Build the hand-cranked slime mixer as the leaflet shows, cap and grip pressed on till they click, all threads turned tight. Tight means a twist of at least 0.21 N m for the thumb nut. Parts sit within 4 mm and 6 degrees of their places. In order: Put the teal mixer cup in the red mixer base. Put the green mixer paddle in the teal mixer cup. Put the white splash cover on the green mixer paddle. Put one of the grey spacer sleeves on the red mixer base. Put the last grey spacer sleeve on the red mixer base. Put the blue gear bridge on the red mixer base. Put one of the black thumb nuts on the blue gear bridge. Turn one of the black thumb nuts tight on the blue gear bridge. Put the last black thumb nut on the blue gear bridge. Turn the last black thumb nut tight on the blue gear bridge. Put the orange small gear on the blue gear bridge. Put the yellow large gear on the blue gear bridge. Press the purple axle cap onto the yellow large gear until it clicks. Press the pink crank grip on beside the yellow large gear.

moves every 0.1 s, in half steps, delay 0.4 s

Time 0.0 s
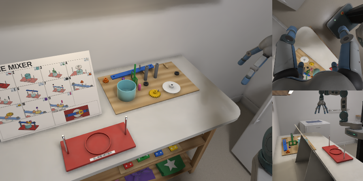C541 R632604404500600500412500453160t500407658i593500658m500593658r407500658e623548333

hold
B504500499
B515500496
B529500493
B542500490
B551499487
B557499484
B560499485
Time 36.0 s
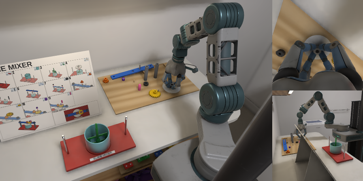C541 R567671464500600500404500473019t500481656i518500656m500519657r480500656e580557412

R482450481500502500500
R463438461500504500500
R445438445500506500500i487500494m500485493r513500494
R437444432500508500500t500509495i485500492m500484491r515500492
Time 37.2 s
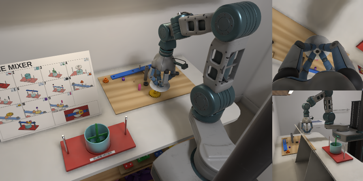C541 R543648439500600501402500483018t500481656i518500656m500518657r480500656e577549386

R426472420497510501500
R424472422497508501500
R424472422498508499500
R424474422498510499500
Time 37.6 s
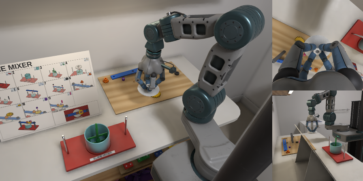C541 R528641423500600501401500489018t500481656i518500656m500518657r480500656e576548376

R423478421499510502500
R424478422499508502500
R424480422499508502500
R424484419498510499500
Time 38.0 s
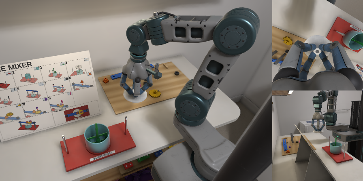C541 R512635406501600500400501496018t500481656i518500656m500518657r480500656e572549371

R426490420498510499500
R426496423499508502500
R434508433499508502500
R447522446499506502500
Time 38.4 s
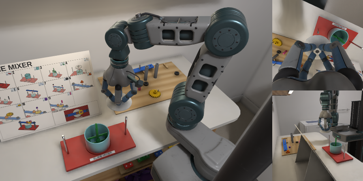C541 R496631389500600500400500503018t500481656i518500656m500518657r480500656e564549369

R466530464499504502500
R485530483
R496522495
hold
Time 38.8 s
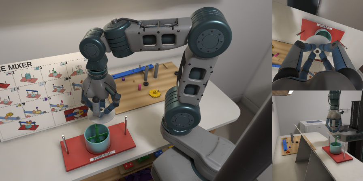C541 R481631374501600500400501510018t500481656i518500656m500518657r480500656e552548366

hold
hold
hold
hold
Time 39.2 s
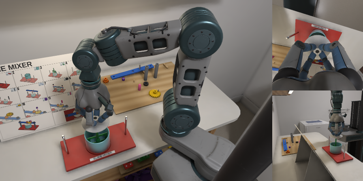C541 R478637370500600500401500511018t500481656i518500656m500518657r480500656e546548365

R500516500
R500534500
R500546500
R502550501
R502550501
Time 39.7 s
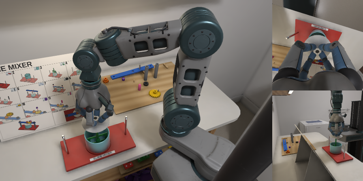C541 R478637371500600500401500511018t500481656i518500656m500518657r480500656e546548365

R500548500
R500536500
R500524500
R500512500
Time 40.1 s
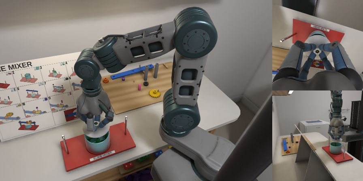C541 R478645371500600499401500511018t500481656i518500656m500518657r480500656e542549365

hold
hold
Rt500508496i488500494m499487493r512500494
Rt500503499i496500498m500495498r504500498
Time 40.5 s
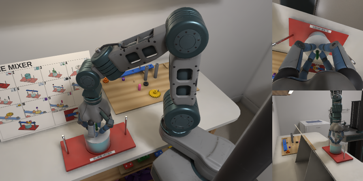C541 R478654371500600499401500511018t500481656i518500656m500518657r480500656e538549366

Rt500499500i501500500m500501500r499500500
Rt500497500i503500500m500503500r497500500
Rt500495500i505500500m500505500r495500500
Rt500489500i511500500m500512500r489500500
Rt500491501i510500501m500513500r492500501
Rt500495501m500513501
R500496500
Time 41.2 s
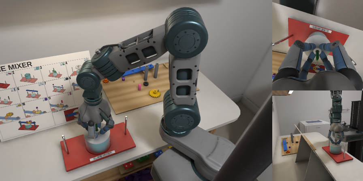C541 R478654371500600500401500511024t500478656i521500656m500521657r478500656e538549366

R503480499t500499501m500500501
R500458500m500497500
R500436500m500496500r499500500
R502422504t500504500i497500501m500494500r503500501
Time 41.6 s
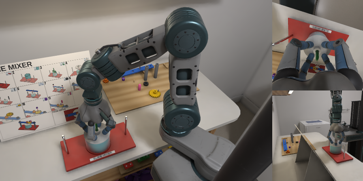C541 R478654371500600500401500511046t500469657i530500657m500534657r470500657e538549366

R512424522500504500500i497500500r503500500
R523434546500506500500t500504498i495500498m500495498r505500498
R536452573499510497500t500501500i499500500m500499500r501500500
R544468593499512497500i499500500m500499500
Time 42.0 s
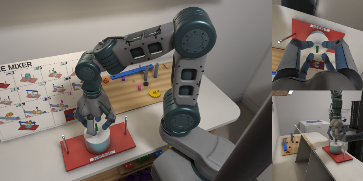C541 R478644371499600500401500511045t500469658i531500657m500532658r469500657e542549365

R549482604500514500500i500500501
R552492606500516500500
R552498606501516498500
R553502606501514498500
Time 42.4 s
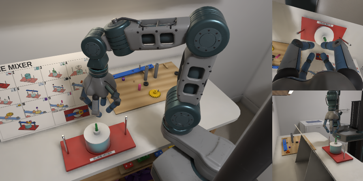C541 R483631382500600499401500516036t500473657i528500657m500528657r473500657e551548367

R553504606501514498500
R552504606503514499500
R551506605503514499500
R551508605500514500500
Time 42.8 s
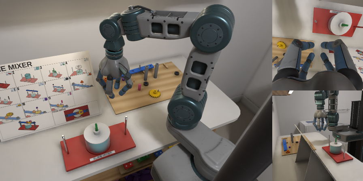C541 R494630404500600499404500527036t500472658i527500658m500527657r472500658e557548372

R552510606500516500500
R552514606502516501500
R551516605503514499500
R549516604503514499500
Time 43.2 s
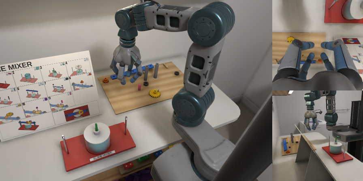C541 R505631426500600499407500536036t500472658i527500658m500527657r472500658e558548379

R549520604503514499500
R550524602502514501500
R550532602502514501500
R546540597503514499500
